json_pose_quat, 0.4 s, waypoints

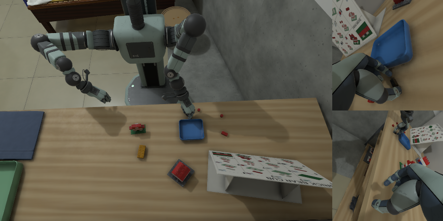R 377 -203 62, 2 4 -100, 36 93 5, 21, tips 12 15 105, 13 62 105, 5 37 62, -8 34 55. L 463 235 13, 5 4 -100, -83 -55 -6, 15, tips 12 -20 104, 13 -59 105, 5 -37 62, -8 -34 56. Base. Camera 911 158 1037, -42 -3 -91, 2 100 -4
{"right": {"position": [0.377, -0.203, 0.062], "rotation": [0.004, 0.182, 0.983, 0.023], "gripper": 0.021, "thumb": [0.012, 0.015, 0.105], "index": [0.013, 0.062, 0.105], "middle": [0.005, 0.037, 0.062], "ring": [-0.008, 0.034, 0.055]}, "left": {"position": [0.463, 0.235, 0.013], "rotation": [0.026, -0.880, 0.474, -0.012], "gripper": 0.015, "thumb": [0.012, -0.020, 0.104], "index": [0.013, -0.059, 0.105], "middle": [0.005, -0.037, 0.062], "ring": [-0.008, -0.034, 0.056]}, "base": [0.000, 0.000, 0.000]}

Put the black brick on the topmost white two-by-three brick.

{"right": {"position": [0.377, -0.202, 0.062], "rotation": [0.004, 0.184, 0.983, 0.021], "thumb": [0.012, 0.016, 0.105]}, "left": {"position": [0.462, 0.235, 0.013], "rotation": [0.029, -0.881, 0.471, -0.014], "gripper": 0.009, "thumb": [0.013, -0.024, 0.104], "index": [0.013, -0.052, 0.105]}, "base": [0.001, 0.000, 0.000]}
